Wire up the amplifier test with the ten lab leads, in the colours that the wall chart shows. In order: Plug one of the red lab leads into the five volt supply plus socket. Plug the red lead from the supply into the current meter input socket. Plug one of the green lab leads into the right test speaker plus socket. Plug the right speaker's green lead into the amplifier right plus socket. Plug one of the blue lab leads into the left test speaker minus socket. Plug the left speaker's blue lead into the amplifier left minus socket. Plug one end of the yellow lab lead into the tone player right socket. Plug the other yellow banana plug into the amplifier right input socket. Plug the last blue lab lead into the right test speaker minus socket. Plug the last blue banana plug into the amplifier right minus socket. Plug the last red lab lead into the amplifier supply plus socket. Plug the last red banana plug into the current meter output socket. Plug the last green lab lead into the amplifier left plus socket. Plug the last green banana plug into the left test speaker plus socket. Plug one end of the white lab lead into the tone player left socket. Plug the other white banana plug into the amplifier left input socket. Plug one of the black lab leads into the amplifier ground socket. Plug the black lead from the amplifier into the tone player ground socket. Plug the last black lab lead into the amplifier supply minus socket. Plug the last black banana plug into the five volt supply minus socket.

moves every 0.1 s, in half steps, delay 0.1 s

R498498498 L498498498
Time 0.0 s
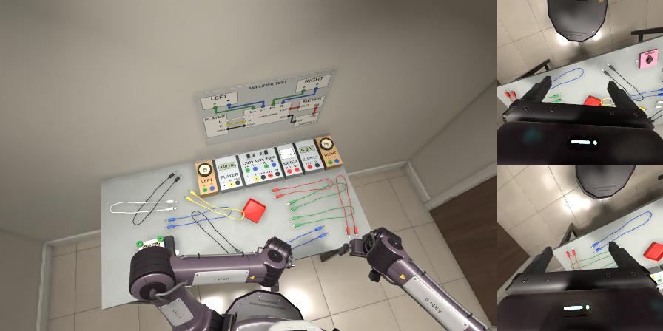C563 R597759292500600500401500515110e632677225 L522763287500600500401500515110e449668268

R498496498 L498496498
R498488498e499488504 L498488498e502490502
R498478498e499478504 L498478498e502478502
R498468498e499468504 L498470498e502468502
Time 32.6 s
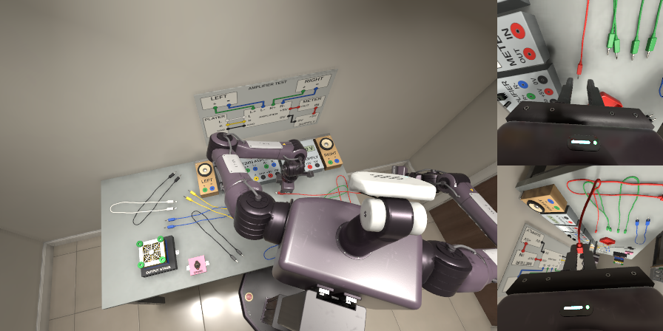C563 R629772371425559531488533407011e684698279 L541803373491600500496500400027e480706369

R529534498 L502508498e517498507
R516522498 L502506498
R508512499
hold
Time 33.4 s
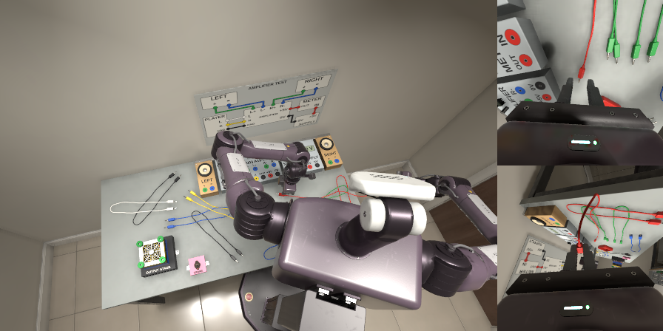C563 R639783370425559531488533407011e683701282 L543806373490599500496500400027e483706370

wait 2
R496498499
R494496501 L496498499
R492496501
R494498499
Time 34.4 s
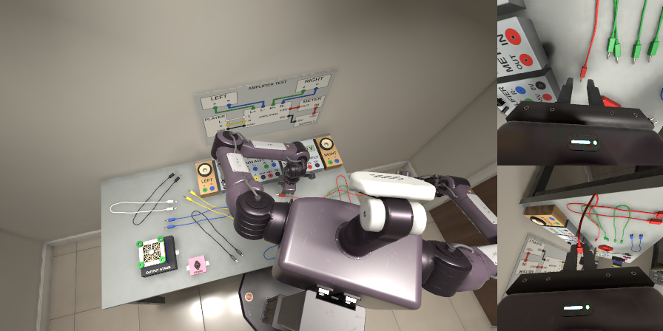C563 R638783371425559531488533407011e683701282 L542806373489599500496500400027e483705370

L499522492502510512500
L500540490504512517500
L500552490503512519500
L499546492500510512500
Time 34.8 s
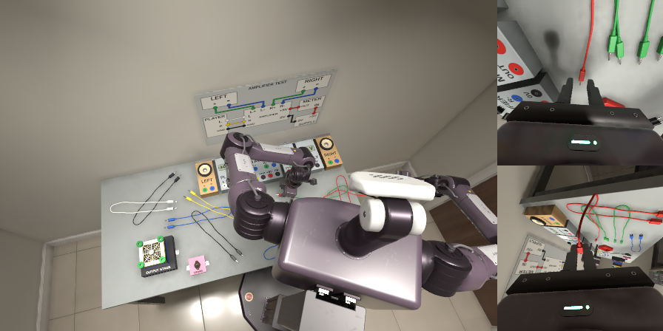C563 R638783371425559531488533407011e683701282 L543812372481598502489500401027e491709370

L499534496
L496520497
L496512497
hold
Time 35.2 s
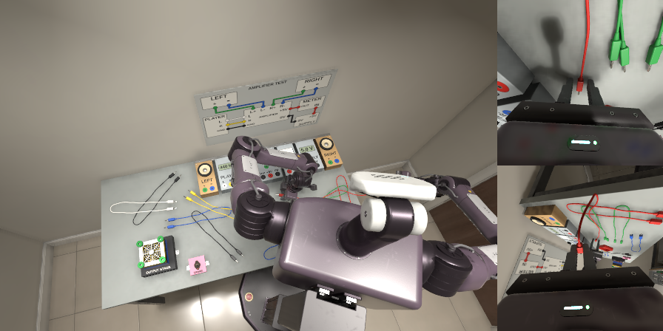C563 R638783371425559531488533407011e683701282 L543820371476597503485500401027e497713369

hold
hold
L500502500500500500500
hold
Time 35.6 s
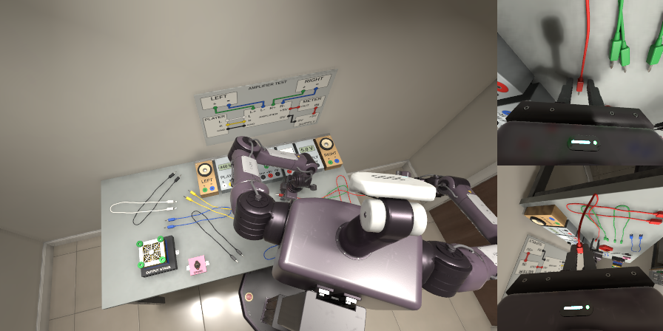C563 R638783371425559531488533407011e683701282 L543820371476597504485500401027e497713369

hold
L498502500500500500473
hold
hold
hold
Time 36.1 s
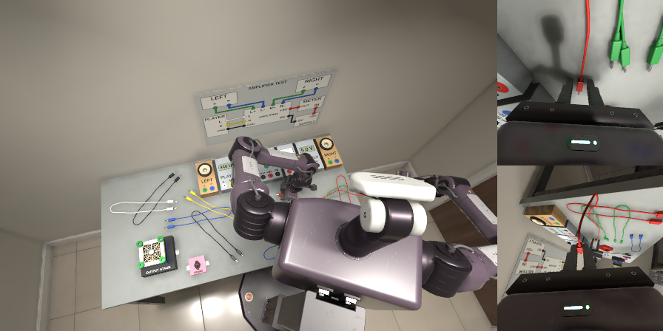C563 R638783371425559531488533407011e683701282 L543820371475597504485500401027e498713369

hold
hold
hold
hold
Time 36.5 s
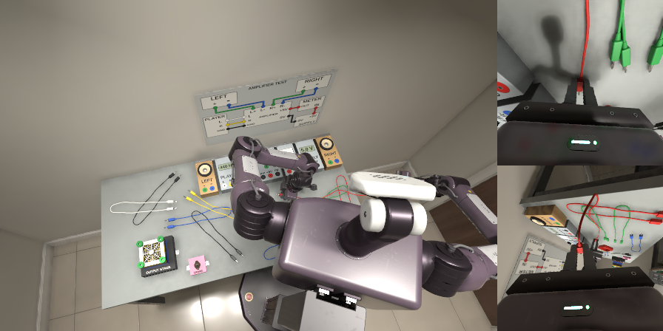C563 R638783371425559531488533407011e683701282 L543820371475597504485500401011e498713369

R496496499504498499500 L498500498
R496494501509496495500 L498494500
R493490505518494489500 L497480504505498497500
R488482510531488482500 L496464512511494494500
R486476514540484476500 L495450521520486487500
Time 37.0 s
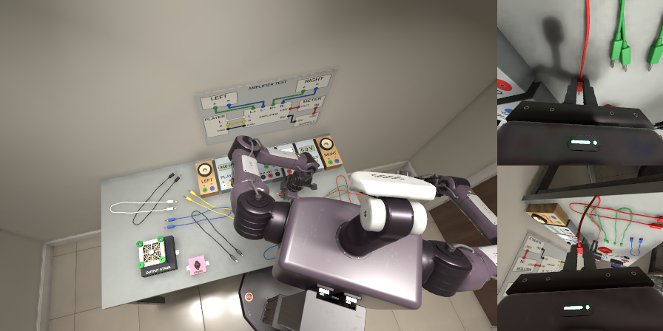C563 R638782372427560533492541409011e683700281 L543818372476597505485501401011e496712370

R483470518547482471500 L497440532530474476500
R481466521549480467500 L498434542536466465500
R478464525550478463500 L497432550537464459500
R480462527548478461500 L496428556537464453500
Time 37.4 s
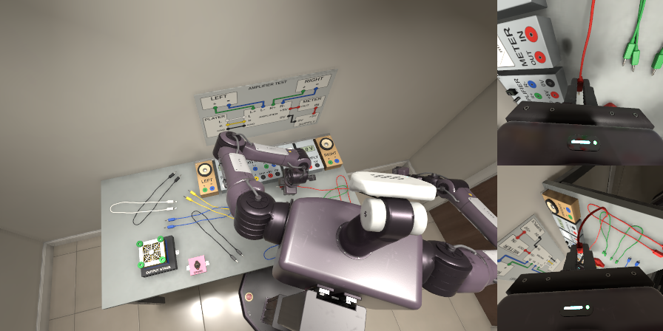C563 R635776376435562544516568428011e684697276 L543806379491597522505522403011e482706369

R479462529546478460500 L497424560536462451500
R479460529547478457500 L496422566534460448500
R479458531546478450500 L493420574532458446500
R479458535545478444500e501490518 L490414577533454444500
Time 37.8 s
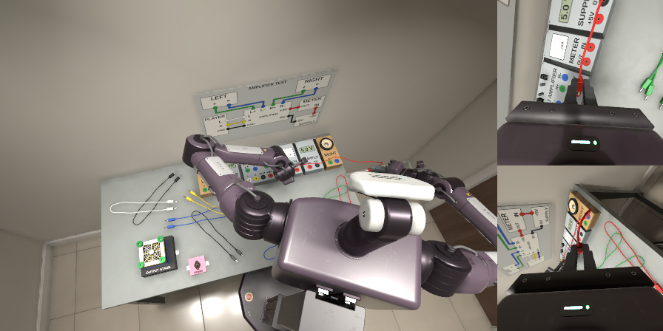C563 R631768383447563557550578461011e685695275 L542790393515587548545537419011e459697360

R478456539544478438500 L487410583533452444500
R478454539538480433500 L489410583533456444500
R480456539534480432500 L490410577533462442500e488490488
R482460536530480438500 L492416568530470446500e497500495
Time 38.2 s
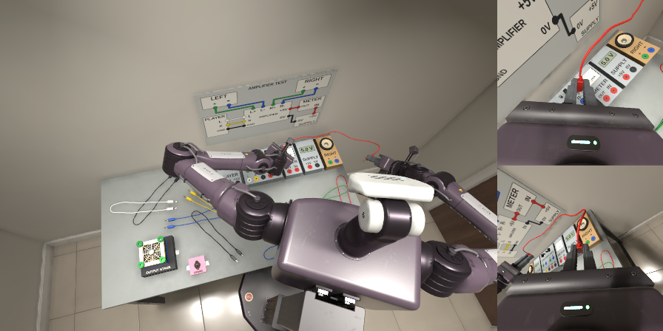C563 R626758391466564569585552494011e685693279 L540770411525563573582525449011e448693351

R487466530523484443500 L496424556529482452500e502506500
R490474523517488452500 L498440538528492464500e507512505
R494480515513490466500 L500456524525500480500
R495488507507494479500 L502474510520504491500
